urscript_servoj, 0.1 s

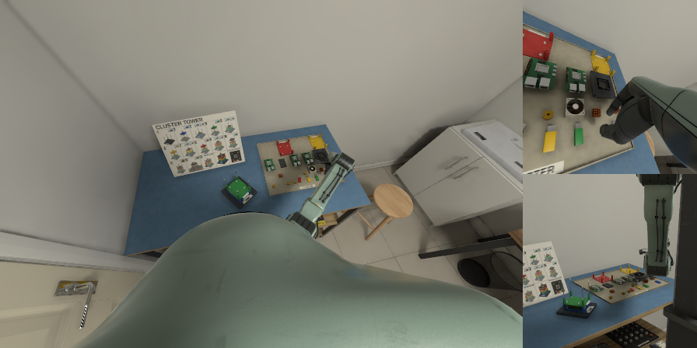R joints 50 26 72 10 -63 -17, 550 -482 55, -1 0 -100, 82 -57 0, 12, tips 19 34 149, 20 78 150, 8 53 89, -13 48 80. Torso joints 755. Base. Camera 97 -14 870, 52 -11 -85, -20 -98 0
servoj([0.8705, 0.4609, 1.2587, 0.1716, -1.0973, -0.2967])
rq_move(229)
set_thumb([0.019, 0.034, 0.149])
set_index([0.020, 0.078, 0.150])
set_middle([0.008, 0.053, 0.089])
set_ring([-0.013, 0.048, 0.080])
set_torso([0.755])
set_base([0.000, 0.000, 0.0000])

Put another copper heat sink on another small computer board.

servoj([0.8896, 0.5044, 1.1842, 0.2937, -1.1093, -0.4932])
rq_move(228)
set_ring([-0.013, 0.048, 0.079])
set_base([0.000, 0.000, 0.0001])
